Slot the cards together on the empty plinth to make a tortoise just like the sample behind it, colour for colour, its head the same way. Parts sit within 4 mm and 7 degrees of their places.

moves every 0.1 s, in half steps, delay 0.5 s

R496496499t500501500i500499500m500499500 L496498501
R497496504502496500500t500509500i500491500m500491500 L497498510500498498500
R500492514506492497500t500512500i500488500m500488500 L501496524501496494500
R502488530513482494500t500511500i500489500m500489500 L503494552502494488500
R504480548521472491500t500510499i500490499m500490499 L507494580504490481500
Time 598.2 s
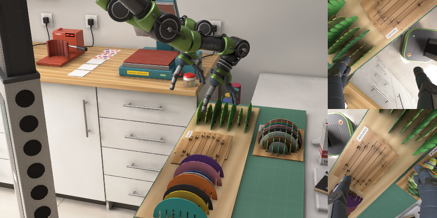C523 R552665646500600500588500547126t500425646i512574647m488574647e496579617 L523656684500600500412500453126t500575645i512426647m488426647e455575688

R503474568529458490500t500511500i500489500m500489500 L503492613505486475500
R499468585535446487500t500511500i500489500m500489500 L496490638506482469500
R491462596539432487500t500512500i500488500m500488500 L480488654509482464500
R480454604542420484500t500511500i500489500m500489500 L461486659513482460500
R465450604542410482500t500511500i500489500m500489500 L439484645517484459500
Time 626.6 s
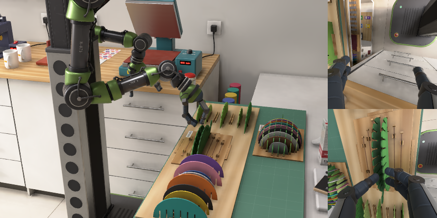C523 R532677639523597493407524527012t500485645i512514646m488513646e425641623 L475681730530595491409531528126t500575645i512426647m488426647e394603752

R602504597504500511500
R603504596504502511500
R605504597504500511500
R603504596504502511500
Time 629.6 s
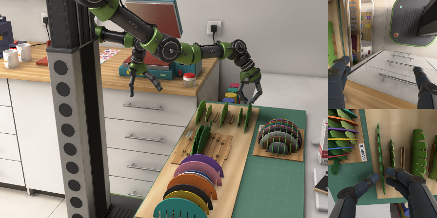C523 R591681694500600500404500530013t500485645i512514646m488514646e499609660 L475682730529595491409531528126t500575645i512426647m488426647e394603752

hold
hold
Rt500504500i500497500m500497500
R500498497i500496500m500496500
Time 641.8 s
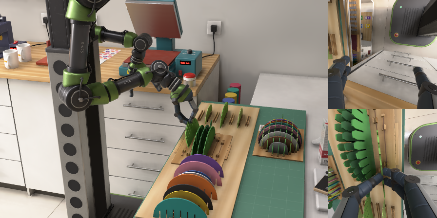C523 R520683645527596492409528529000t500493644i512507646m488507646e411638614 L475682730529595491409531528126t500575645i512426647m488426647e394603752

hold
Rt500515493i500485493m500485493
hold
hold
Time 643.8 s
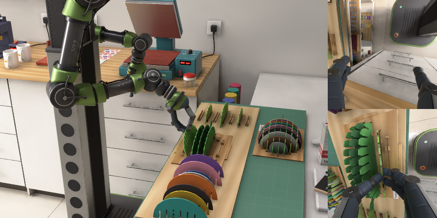C523 R519686637531595490410533529000t500493644i512507646m488507646e406637615 L475682730529595491409531528126t500575645i512426647m488426647e394603752

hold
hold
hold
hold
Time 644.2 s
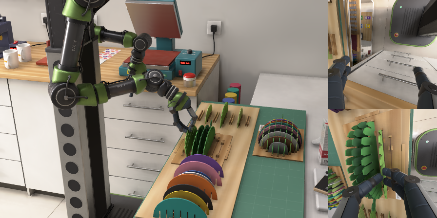C523 R522686636531594490410533529000t500493644i512507646m488507646e408638617 L475682730530595491409531528126t500575645i512426647m488426647e394603752

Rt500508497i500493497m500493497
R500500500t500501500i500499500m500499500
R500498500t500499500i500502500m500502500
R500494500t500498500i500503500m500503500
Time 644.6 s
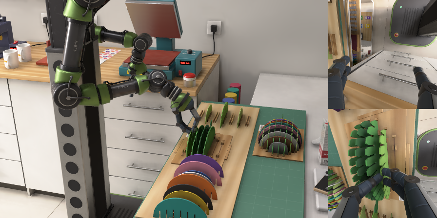C523 R523686635531595490410532529000t500492645i512507646m488507646e409638617 L475682730529595491409531528126t500575645i512426647m488426647e394603752

R497488500t500497499i500504500m500504500
R495478506t500495499i500505500m500505500
R505472526500500503500t500495500i500505500
R521472551502500507500m500503500
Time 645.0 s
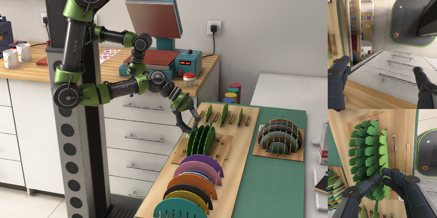C523 R523686635531595490410533529000t500491646i512508647m488508646e409638617 L475682730529595491409531528126t500575645i512426647m488426647e394603752

R547480581504498511500m500502500
R564492601505498514500
R575498612505498516500
R579502618505500516500
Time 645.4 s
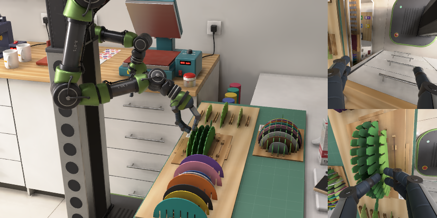C523 R523683636531595490410532529009t500486645i512512646m488512646e409638617 L475681730529595491409531528126t500575645i512426647m488426647e394603752

R579502620505500516500
R579502620505500516500
R579500620505500516500
R578500619505500516500
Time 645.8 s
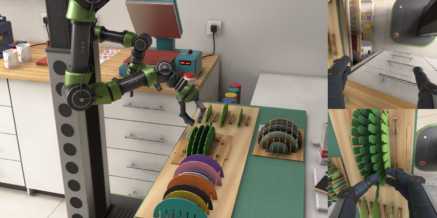C523 R531681650525596492408526529012t500485645i512514646m488514646e424641621 L475681730529595491409531528126t500575645i512426647m488426647e394603752

R578500619507498518500
R578502619508498516500
R579500618508498516500
R574500614506500515500
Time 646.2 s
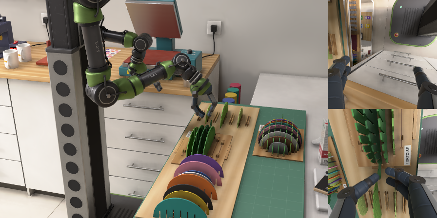C523 R543682668516599494406517530013t500485645i512514646m488514646e445641632 L475682730529595491409531528126t500575645i512426647m488426647e394603752

R563500596505500514500
R548500576
R529498547504500505500
hold
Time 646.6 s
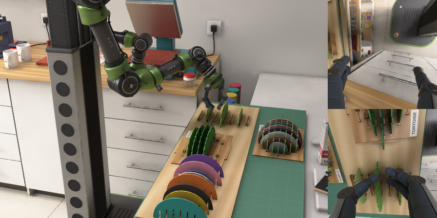C523 R556683687507600497405507529013t500485645i512514646m488514646e464636646 L475682730529595491409531528126t500575645i512426647m488426647e394603752

hold
hold
hold
hold
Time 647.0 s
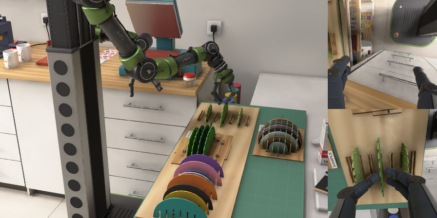C523 R564683701500600499405501530013t500485645i512514646m488514646e477627656 L475682730529595491409531528126t500575645i512426647m488426647e394603752

hold
hold
hold
R498500496
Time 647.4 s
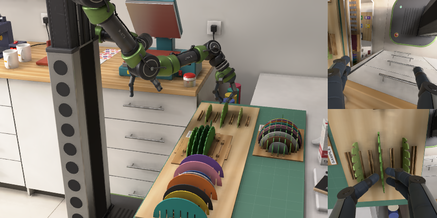C523 R565683702500600500405500530013t500485645i512514646m488514646e478626657 L475682730529595491409531528126t500575645i512426647m488426647e394603752

hold
hold
R497498498
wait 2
R498498499
R498506499
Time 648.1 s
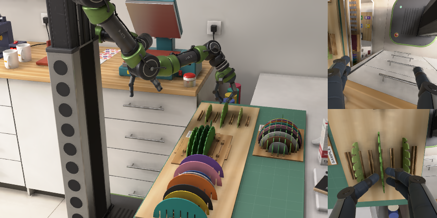C523 R565683702500600500405500530013t500485645i512514646m488514646e478626657 L475682730529595491409531528126t500575645i512426647m488426647e394603752

R500518497
R500528497499498502500
R500532497
R500526500
R498516499
hold
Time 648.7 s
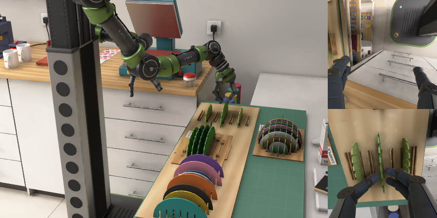C523 R565684702500600500404500530013t500485645i512514646m488514646e478626657 L475682730529595491409531528126t500575645i512426647m488426647e394603752

hold
hold
hold
R501498498t500504500i500496500m500496500
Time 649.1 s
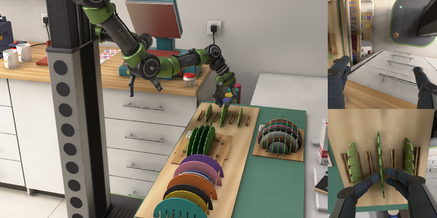C523 R565688702499600499404500529013t500485645i512514646m488514646e478626657 L475682730529595491409531528126t500575645i512426647m488426647e394603752

hold
Rt500505500i500495500m500496500
Rt500505500i500495500m500495500
Rt500505500i500495500
R500498497t500505500i500495500m500495500
R500486497t500501500i500499500m500499500
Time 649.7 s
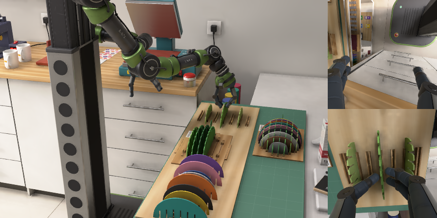C523 R565688702500600499404500529010t500486645i512513646m488513646e478626657 L475682730529595491409531528126t500575645i512426647m488426647e394603752

R498474493t500507496i500494497m500495497
R493464472503500502500t500514492i500489494m500490494
R488466446502502507500t500519489i500485492m500486493
R482474411504500511500t500517491i500486493
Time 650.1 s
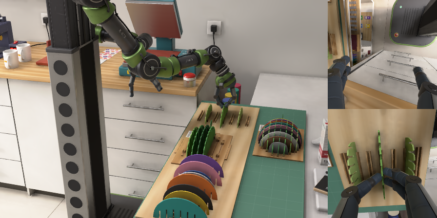C523 R565688702500600499404500529000t500491646i512509647m488509647e478626657 L475682730529595491409531528126t500575645i512426647m488426647e394603752

R479486386505500514500
R476494369505500516500
R474496362505500516500
R472498361505500516500
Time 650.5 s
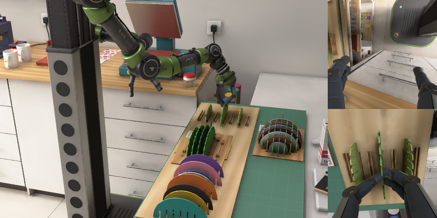C523 R565685700499600500404499529000t500493645i512507646m488507646e477627655 L475682730529595491409531528126t500575645i512426647m488426647e394603752

R472498361505500516500
R472500361504500518500
R474500362504500518500
R474500362504500518500
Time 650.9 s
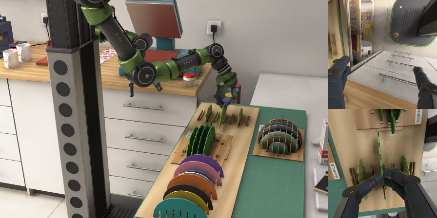C523 R562682683492600502405492529000t500493644i512507646m488507646e473632645 L475682730529595491409531528126t500575645i512426647m488426647e394603752

R473500364505500516500
R473498364504500515500
R473498369504500515500
R477498387503500512500
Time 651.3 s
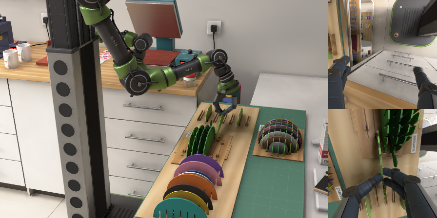C523 R558682661483598505406482529000t500493644i512507646m488507646e469635636 L475682730529595491409531528126t500575645i512426647m488426647e394603752

R482498414503500510500
R488498446502500507500
hold
R497500490499500502500
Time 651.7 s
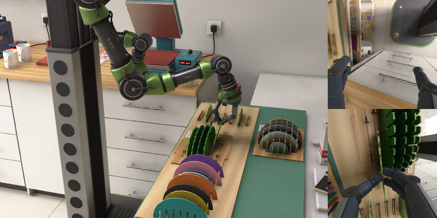C523 R554682640474596508408473528000t500493644i512507646m488507646e467637630 L475682730529595491409531528126t500575645i512426647m488426647e394603752

hold
R498500499
hold
hold
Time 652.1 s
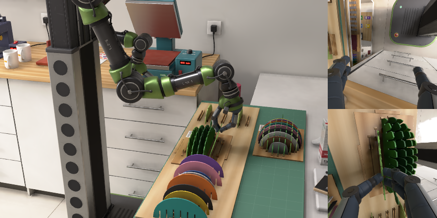C523 R551682627469595510409468528000t500493644i512507646m488507646e467637626 L475682730529595491409531528126t500575645i512426647m488426647e394603752

R501504498500502500500
R504510501
R506514499
R503514500
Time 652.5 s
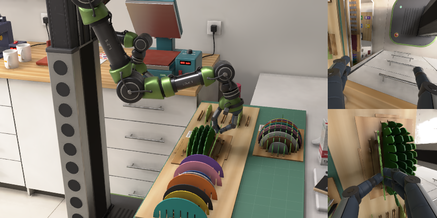C523 R551682626469595509410467528000t500493644i512507646m488507646e467637626 L475682730529595491409531528126t500575645i512426647m488426647e394603752

R500514500
R496514499
R490510503
R484506505
R480502507
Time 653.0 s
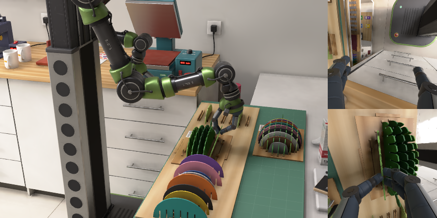C523 R551684626469595510410467529000t500493644i512507646m488507646e467636626 L475682730529595491409531528126t500575645i512426647m488426647e394603752

R478502506
hold
hold
hold
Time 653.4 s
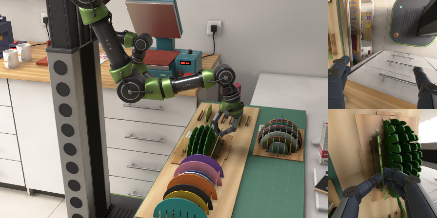C523 R551686626469595510410467529000t500493644i512507646m488507646e466637626 L475682730529595491409531528126t500575645i512426647m488426647e394603752

hold
hold
hold
Rt500515493i500485493
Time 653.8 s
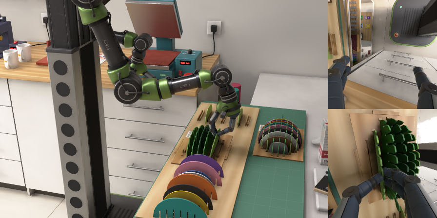C523 R548686627469595509410468529000t500493644i512507646m488508646e464638627 L475682730529595491409531528126t500575645i512426647m488426647e394603752

R498500503
hold
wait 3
R498496499t500508497i500492497m500493497
Rt500501500i500499500m500499500
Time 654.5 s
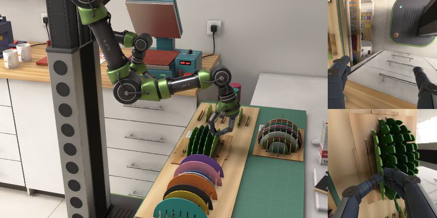C523 R548686627469595510410468529000t500493644i512507646m488508646e464638627 L475682730529595491409531528126t500575645i512426647m488426647e394603752

R500494500t500499500i500501500m500501500
R501492498t500497500i500503500m500503500
R504484498t500496499i500503499m500504499
R507476500t500495500i500505500m500505500
R510464520498500499500t500495500i500504500m500503500
R512458547498500496500t500496501m500502500
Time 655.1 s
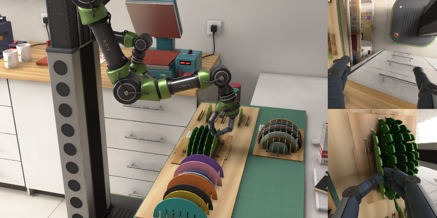C523 R548686627469595510410467529000t500492645i512508647m488509647e464638627 L475682730529595491409531528126t500575645i512426647m488426647e394603752

R507468583497500490500m500501500
R501486614495500486500
R496504635495500484500
R493512645495500484500
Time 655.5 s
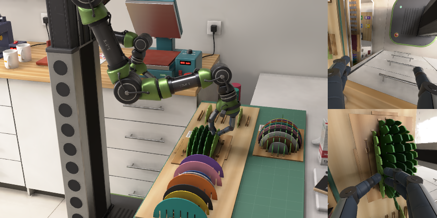C523 R549684627469595510410468529008t500488644i512512647m488513646e465637627 L475682730529595491409531528126t500575645i512426647m488426647e394603752

R492514647495500484500
R492514650496500485500
R493514648498500483500
R493516648496500482500
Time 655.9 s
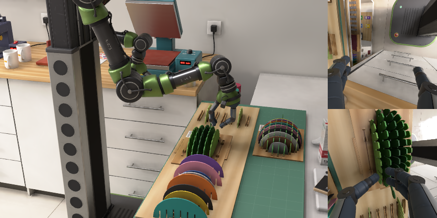C523 R550679640474596508408473529012t500485645i512514647m488514646e464637631 L475682730529595491409531528126t500575645i512426647m488426647e394603752

R492516647496500482500
R493514648496500482500
R492514647498500483500
R492514642496498485500
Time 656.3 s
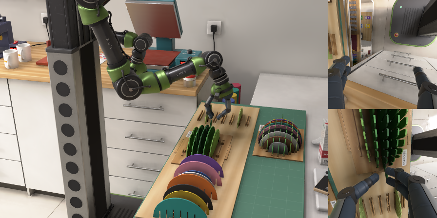C523 R550682663482598504406482530012t500485645i512514647m488514646e463637638 L475682730529595491409531528126t500575645i512426647m488426647e394603752

R493512622498498486500
R495508596498500489500
R495506559499500492500
hold
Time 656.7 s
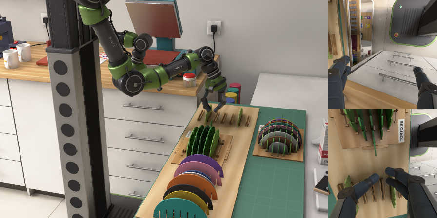C523 R549684686491600502405491530012t500485645i512514647m488514646e465635646 L475682730529595491409531528126t500575645i512426647m488426647e394603752

hold
hold
hold
hold
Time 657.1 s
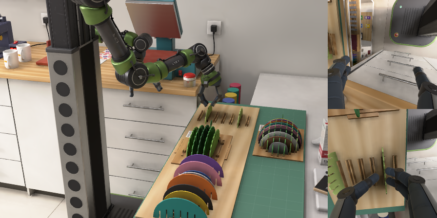C523 R548686705498600500405498530012t500485645i512514647m488514646e467632654 L475682730529595491409531528126t500575645i512426647m488426647e394603752

hold
hold
R500498497
hold
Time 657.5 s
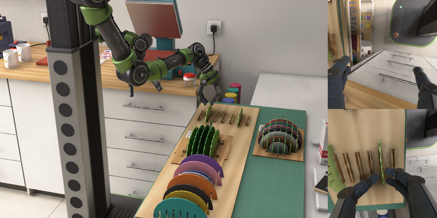C523 R548687707500600500405500530012t500485645i512514647m488514646e467632655 L475682730529595491409531528126t500575645i512426647m488426647e394603752

hold
R500512497
R497526498
R497536498
R497534498
R498524499
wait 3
